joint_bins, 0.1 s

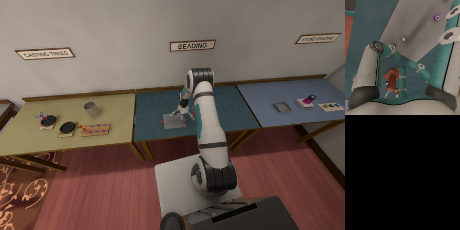R joints 8 61 89 0 29 17, 618 -78 880, 0 0 -100, 90 -43 0, 25, tips 0 -20 133, 112 -37 130, 12 17 133, -12 17 133, -113 -36 129. Torso joints 863. Camera 14 169 1799, 56 -14 -81, -24 -97 0

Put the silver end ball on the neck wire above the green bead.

126 133 127 128 124 130 41 128 128 128 128 128 128 128 128 128 128 128 128 128 128 128 128
